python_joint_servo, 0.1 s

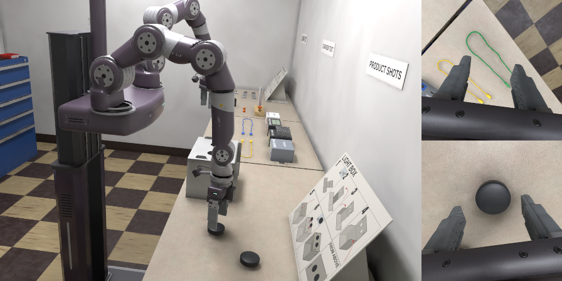R joints 5 51 37 86 -3 6 13, 405 -221 56, -1 -1 -100, 27 96 -1, 80. L joints 56 17 42 89 1 31 -18, 271 502 242, 1 0 -100, -63 78 0, 58. Torso joints 832. Base. Camera 454 -1194 651, -9 94 -33, 99 11 7
right.servo_j([0.093, 0.895, 0.639, 1.503, -0.057, 0.108, 0.234])
right.gripper.move(0.080)
left.servo_j([0.983, 0.302, 0.730, 1.552, 0.010, 0.549, -0.309])
left.gripper.move(0.058)
torso.move(0.832)
base.move(0.000, 0.000, 0.000)

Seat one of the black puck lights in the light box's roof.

right.servo_j([0.086, 0.897, 0.638, 1.505, -0.028, 0.107, 0.212])
left.servo_j([0.983, 0.303, 0.730, 1.552, 0.011, 0.550, -0.309])
